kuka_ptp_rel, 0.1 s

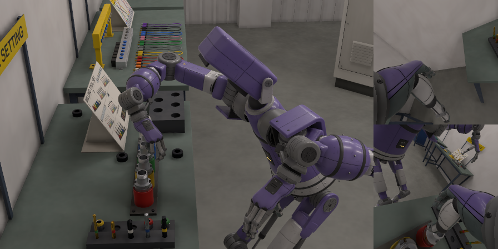R joints 137 59 -106 106 133 -71 -69, 427 -165 208, -1 0 -100, -31 95 0, 46, tips 15 16 124, 24 77 125, 6 77 125, -10 40 66. L joints 103 118 -47 128 98 -73 27, 334 429 322, 0 0 -100, -99 -17 0, 96, tips 15 12 123, 21 -106 124, 4 -106 125, -13 -107 122. Torso joints 385. Base. Camera 923 1281 1217, -34 -79 -50, -91 40 -1

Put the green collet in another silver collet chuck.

R: PTP_REL {A1 -1.66, A2 -4.17, A3 1.15, A4 -2.69, A5 0.49, A6 -2.37, A7 -4.02}
R: GRIP(46.1)
